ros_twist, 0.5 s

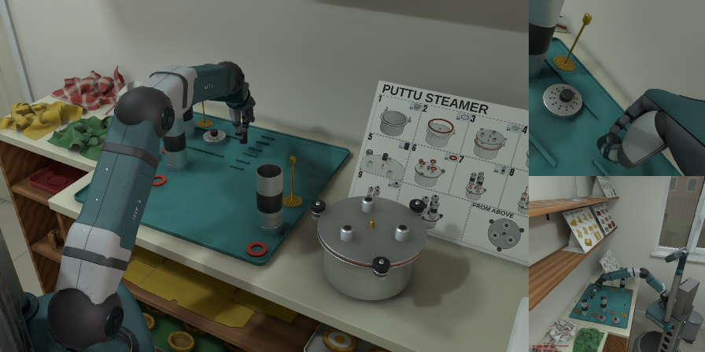R 559 506 58, 0 0 -100, 72 70 1, 8, tips 15 29 124, 16 61 125, 7 44 69. Base. Camera 60 -690 781, 35 75 -56, 90 -43 -2

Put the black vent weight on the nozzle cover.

twist: {linear: {x: 0.009, y: -0.133, z: 0.150}, angular: {x: 0.01, y: 0.00, z: -0.16}}
gripper: {position: 0.000}
thumb: {thumb_x: 0.000, thumb_y: 0.000, thumb_z: 0.000}
index: {index_x: 0.000, index_y: 0.000, index_z: 0.000}
middle: {middle_x: 0.000, middle_y: 0.000, middle_z: -0.010}
cmd_vel: {linear: {x: 0.000, y: 0.000}, angular: {z: 0.000}}
